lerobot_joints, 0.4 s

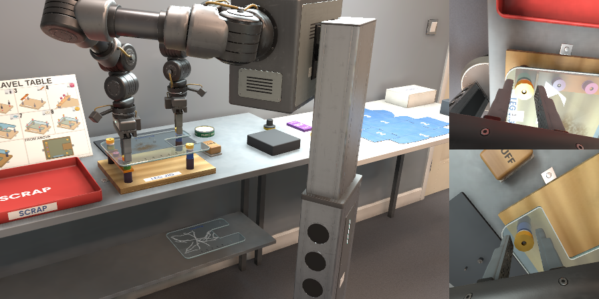R joints 90 8 -110 101 -70 -3 141, 460 -63 951, 0 0 -100, -67 74 0, 34. L joints 100 30 -126 118 -58 -6 -134, 441 231 955, 0 0 -100, 79 -61 0, 32. Torso joints 841. Base. Camera -404 1159 1453, 45 -82 -36, -87 -49 2
{"right_j1.pos": 90.4, "right_j2.pos": 7.6, "right_j3.pos": -110.3, "right_j4.pos": 101.2, "right_j5.pos": -70.2, "right_j6.pos": -3.4, "right_j7.pos": 140.7, "right_grip.pos": 31, "left_j1.pos": 99.7, "left_j2.pos": 29.6, "left_j3.pos": -126.1, "left_j4.pos": 117.6, "left_j5.pos": -58.3, "left_j6.pos": -6.2, "left_j7.pos": -134.2, "left_grip.pos": 29, "t1.pos": 840.7, "forward.pos": 0.0, "left.pos": 0.0, "turn_left.pos": 0.0}

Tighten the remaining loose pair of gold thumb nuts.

{"right_j1.pos": 95.9, "right_j2.pos": 7.8, "right_j3.pos": -109.9, "right_j4.pos": 105.5, "right_j5.pos": -70.3, "right_j6.pos": 0.6, "right_j7.pos": 144.5, "right_grip.pos": 31, "left_j1.pos": 104.7, "left_j2.pos": 30.5, "left_j3.pos": -124.5, "left_j4.pos": 121.6, "left_j5.pos": -60.7, "left_j6.pos": -2.6, "left_j7.pos": -131.2, "left_grip.pos": 29, "t1.pos": 841.3, "forward.pos": 0.1, "left.pos": 0.0, "turn_left.pos": 0.0}
